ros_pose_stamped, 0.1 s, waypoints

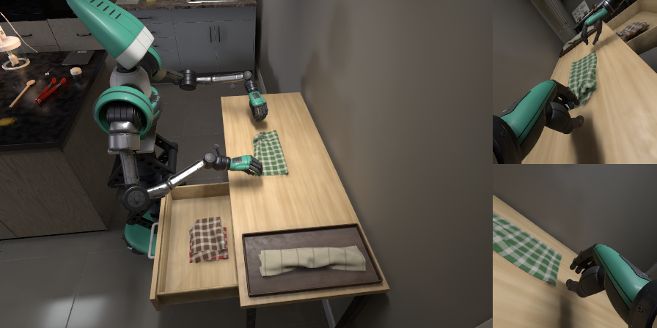R 508 -233 912, 60 -2 -80, 80 -3 60, 20, tips 15 29 124, 21 65 125, 4 64 125, -13 65 121, -27 67 109. L 567 142 925, 6 -24 -97, -27 93 -24, 22, tips 15 -28 124, 21 -66 125, 4 -66 126, -12 -66 122, -27 -68 109. Base. Camera 354 -1139 1863, 9 71 -70, 99 -12 0
right_pose: {position: {x: 0.5083, y: -0.2333, z: 0.9117}, orientation: {x: 0.683, y: 0.659, z: 0.218, w: 0.228}}
right_gripper: {position: 0.0205}
right_thumb: {thumb_x: 0.0149, thumb_y: 0.0290, thumb_z: 0.1244}
right_index: {index_x: 0.0211, index_y: 0.0647, index_z: 0.1251}
right_middle: {middle_x: 0.0039, middle_y: 0.0643, middle_z: 0.1250}
right_ring: {ring_x: -0.0129, ring_y: 0.0651, ring_z: 0.1211}
right_little: {little_x: -0.0274, little_y: 0.0665, little_z: 0.1088}
left_pose: {position: {x: 0.5666, y: 0.1422, z: 0.9254}, orientation: {x: -0.138, y: 0.983, z: -0.122, w: 0.013}}
left_gripper: {position: 0.0224}
left_thumb: {thumb_x: 0.0152, thumb_y: -0.0283, thumb_z: 0.1244}
left_index: {index_x: 0.0208, index_y: -0.0656, index_z: 0.1254}
left_middle: {middle_x: 0.0042, middle_y: -0.0657, middle_z: 0.1256}
left_ring: {ring_x: -0.0124, ring_y: -0.0662, ring_z: 0.1217}
left_little: {little_x: -0.0274, little_y: -0.0680, little_z: 0.1092}
base: {forward: 0.0000, left: 0.0000, turn_left: 0.000}

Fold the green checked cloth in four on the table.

right_pose: {position: {x: 0.5078, y: -0.2337, z: 0.9153}, orientation: {x: 0.682, y: 0.661, z: 0.218, w: 0.225}}
right_thumb: {thumb_x: 0.0150, thumb_y: 0.0289, thumb_z: 0.1246}
right_index: {index_x: 0.0216, index_y: 0.0652, index_z: 0.1252}
right_little: {little_x: -0.0274, little_y: 0.0666, little_z: 0.1088}
left_pose: {position: {x: 0.5666, y: 0.1425, z: 0.9253}, orientation: {x: -0.138, y: 0.983, z: -0.122, w: 0.013}}
left_gripper: {position: 0.0222}
left_thumb: {thumb_x: 0.0153, thumb_y: -0.0283, thumb_z: 0.1244}
left_index: {index_x: 0.0214, index_y: -0.0659, index_z: 0.1254}
left_middle: {middle_x: 0.0043, middle_y: -0.0656, middle_z: 0.1256}
left_ring: {ring_x: -0.0124, ring_y: -0.0654, ring_z: 0.1216}
left_little: {little_x: -0.0270, little_y: -0.0678, little_z: 0.1092}
base: {forward: -0.0002, left: 0.0001, turn_left: 0.000}
